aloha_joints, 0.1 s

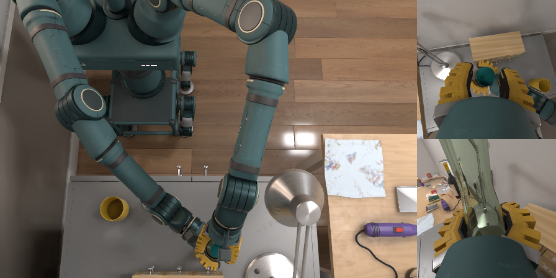R joints -20 96 18 39 119 25 15, 745 325 175, 60 80 -8, 80 -60 0, 48. L joints 35 42 37 82 138 -29 -9, 729 301 295, 61 -20 -76, -33 -95 -1, 46. Torso joints 156. Camera 683 274 1168, -25 1 -97, 0 100 1
[0.614, 0.729, 0.644, 1.424, 2.408, -0.500, -0.159, 0.53, -0.341, 1.669, 0.312, 0.674, 2.081, 0.437, 0.269, 0.55, 0.156]

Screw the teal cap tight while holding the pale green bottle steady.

[0.390, 0.649, 0.337, 1.488, 2.305, -0.387, 0.261, 0.51, -0.339, 1.672, 0.313, 0.673, 2.078, 0.442, 0.275, 0.44, 0.156]
